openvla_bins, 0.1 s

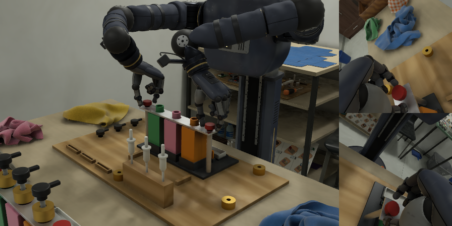R -65 -38 1283, 0 94 35, 82 -20 54, 20, tips 15 22 124, 15 71 125, 6 43 74, -10 40 66, -22 39 59. L 106 29 1110, 0 94 35, -73 -24 64, 19, tips 15 -23 124, 15 -71 125, 6 -43 74, -10 -40 66, -21 -39 59. Base. Camera 1371, 0 -94 -35

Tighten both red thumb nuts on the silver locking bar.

128 128 127 128 130 128 42 128 132 128 128 125 127 128 128 128 128 128 128 128 128 128 128 128 127 128 128 128 38 128 125 128 128 131 128 128 128 128 128 128 128 128 128 128 128 128 128
